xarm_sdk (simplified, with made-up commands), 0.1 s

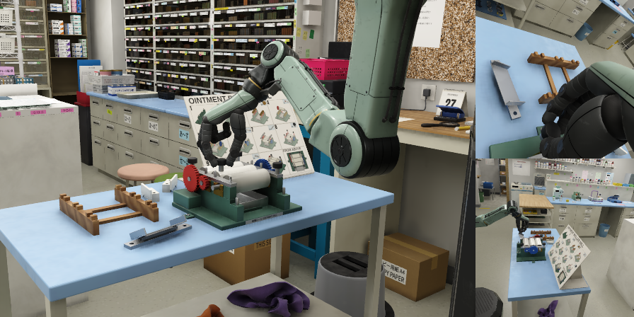R 454 -168 159, 1 1 -100, 93 36 2, 15, tips 19 39 148, 31 74 150, 8 73 149, -14 52 68. Base. Camera -34 867 420, 39 -89 -22, -92 -40 2
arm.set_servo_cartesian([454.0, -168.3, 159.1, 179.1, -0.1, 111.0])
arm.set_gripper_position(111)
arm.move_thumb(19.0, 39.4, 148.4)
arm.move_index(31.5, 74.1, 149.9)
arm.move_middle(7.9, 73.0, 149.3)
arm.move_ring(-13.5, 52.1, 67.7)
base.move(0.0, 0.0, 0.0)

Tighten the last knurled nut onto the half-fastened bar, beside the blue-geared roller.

arm.set_servo_cartesian([442.9, -189.2, 155.3, 179.9, -0.1, 111.6])
arm.set_gripper_position(1)
arm.move_thumb(22.0, 64.0, 139.4)
arm.move_index(28.9, 61.1, 145.6)
arm.move_middle(7.4, 62.2, 144.5)
arm.move_ring(-13.5, 51.5, 67.6)
base.move(0.3, 0.0, 0.0)
